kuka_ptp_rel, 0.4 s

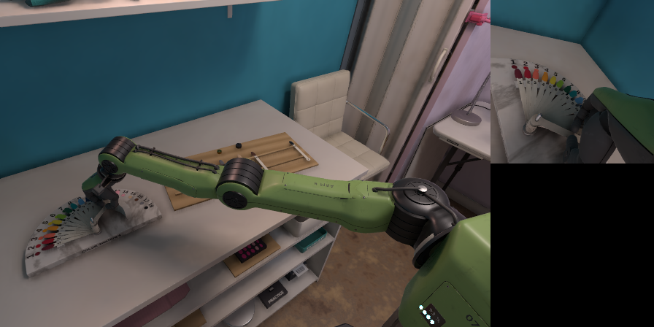R joints 80 31 17 -67 8, 684 -538 50, -7 4 -100, 79 -61 -7, 0, tips 17 35 107, 19 55 108, 6 44 71, -10 40 63. Torso joints 555. Base. Camera 501 71 659, -26 -73 -64, -95 30 4

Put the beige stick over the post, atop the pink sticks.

PTP_REL {A1 -0.04, A2 0.00, A3 0.09, A4 -0.06, A5 0.01}
GRIP(6.0)
SET_thumb({thumb_x -0.1, thumb_y -2.8, thumb_z 0.1})
SET_index({index_x -0.9, index_y 5.8, index_z 0.0})
SET_middle({middle_x 0.1, middle_y 0.1, middle_z 1.3})
SET_ring({ring_x 0.0, ring_y 0.0, ring_z 2.1})
